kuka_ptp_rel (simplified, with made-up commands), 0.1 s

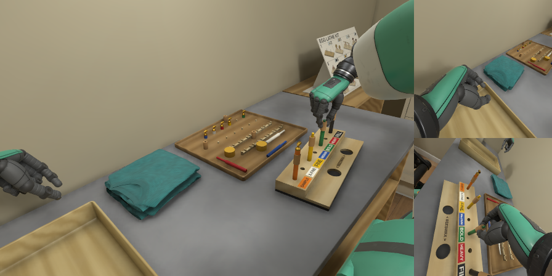R joints 108 95 -82 109 126 -78 -56, 429 -352 117, 2 4 -100, 34 94 5, 1, tips 16 36 124, 16 60 125, 7 45 62, -10 43 56, -22 42 51. L joints 108 62 -77 62 125 -77 -7, 615 343 191, -19 -54 -82, -94 35 -1, 11, tips 15 -28 125, 15 -65 125, 6 -44 74, -10 -40 66, -22 -39 60. Torso joints 153. Base. Camera 121 386 489, 66 -57 -48, -68 -73 -7

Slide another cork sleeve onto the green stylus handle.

R: PTP_REL {A1 -0.25, A2 0.08, A3 -0.17, A4 0.13, A5 -0.06, A6 0.37, A7 -0.20}
R: GRIP(0.0)
L: GRIP(10.9)
